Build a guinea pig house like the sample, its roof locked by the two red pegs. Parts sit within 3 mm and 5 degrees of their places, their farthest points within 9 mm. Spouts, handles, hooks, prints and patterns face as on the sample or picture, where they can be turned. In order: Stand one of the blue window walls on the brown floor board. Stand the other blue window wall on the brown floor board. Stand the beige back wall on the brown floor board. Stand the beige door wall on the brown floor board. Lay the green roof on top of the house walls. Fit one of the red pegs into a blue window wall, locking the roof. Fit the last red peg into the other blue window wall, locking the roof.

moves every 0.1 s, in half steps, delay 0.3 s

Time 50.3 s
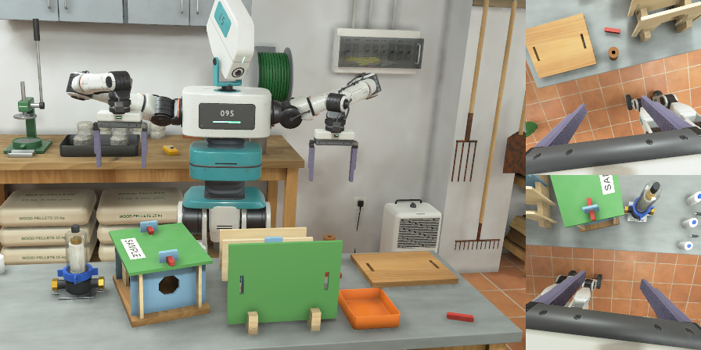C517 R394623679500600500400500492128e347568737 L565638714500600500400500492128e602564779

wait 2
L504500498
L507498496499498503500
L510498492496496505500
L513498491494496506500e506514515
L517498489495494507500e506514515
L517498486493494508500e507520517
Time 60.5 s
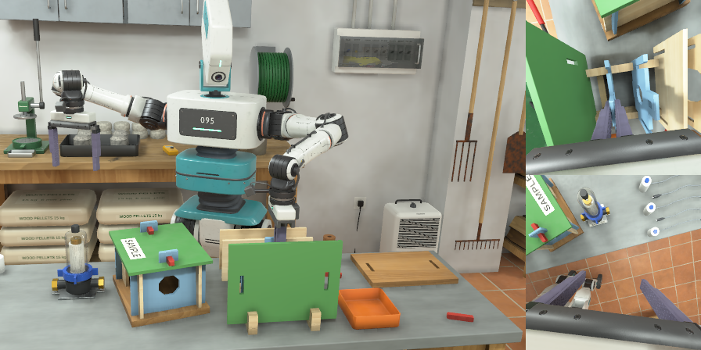C517 R361623671500600500403500523128e334569740 L518663595500600499483500599009e556583659

L503418501500498500500
L516414509500490500500
L536424519500478500500e530464525
L561456532500464500500e552476536
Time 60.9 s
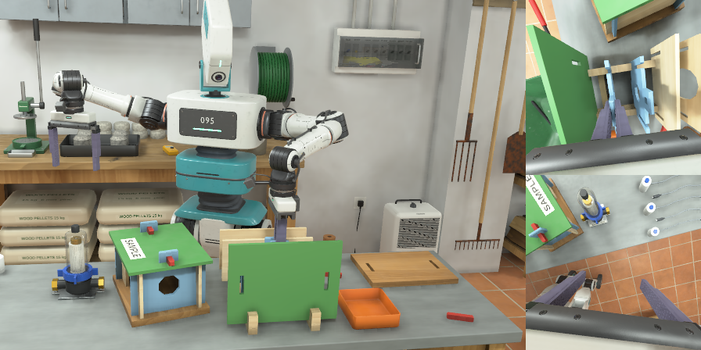C517 R361623671500600500403500523128e334569740 L519657595500600500483500599009e556580660

L578488542501454502500e567496543
L584510545503450501500e571510550
L584514545502448499500e565510551
L584514545502448499500
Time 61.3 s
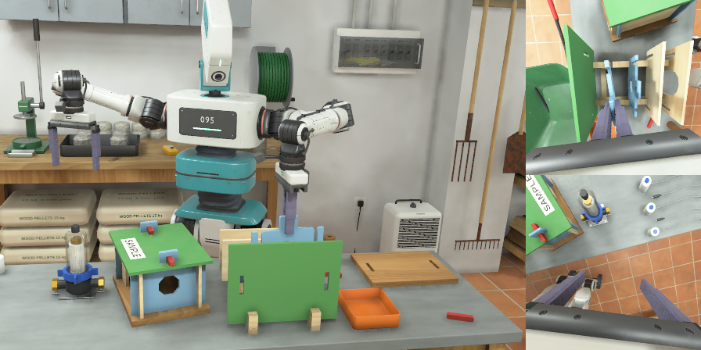C517 R361623671500600500403500523128e334568740 L524640597500600499472501596009e563574665

L582512546503448501500
L584514545502450499500
L580514542500452500500
L569512538500458500500
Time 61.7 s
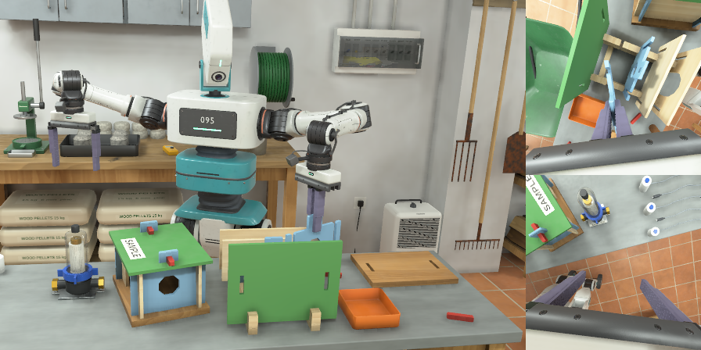C517 R361623671500600500403500523128e334568740 L544642608500600499434501575009e578576676

L557510533502464499500
L542506522502474499500
L528504514500484500500
L513502507500492500500
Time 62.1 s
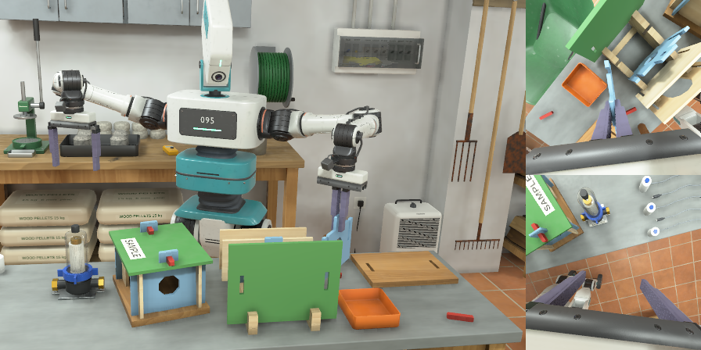C517 R361623671500600500403500523128e334568740 L560645617500600499413500550009e588582688

L504500503
hold
hold
B500500503
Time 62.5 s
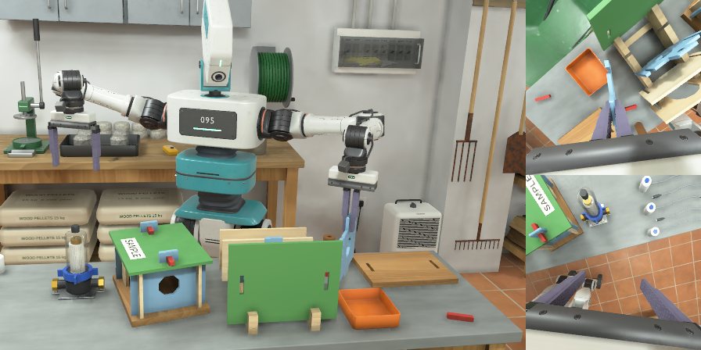C517 R361623671500600500403500523128e334568740 L568647621500600500406500534009e591585693

B501500514
B503500528
R502500499 L503500501 B504500542
R503500496 L503500501 B505500554
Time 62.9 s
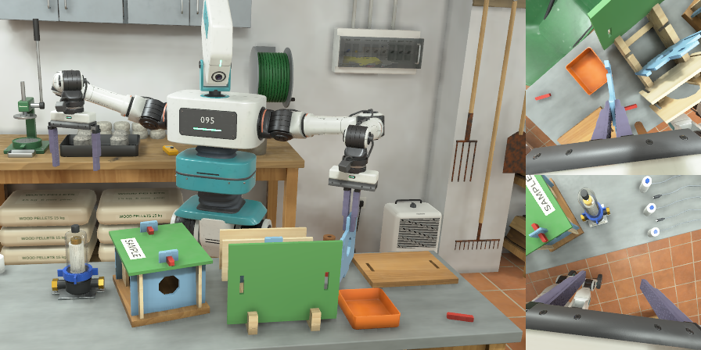C517 R361623671500600500403500523128e334568740 L568647622500600500406500534009e591585693

B506500563
L501498502500498500500 B507501569
L501500502 B507501573
B507501573
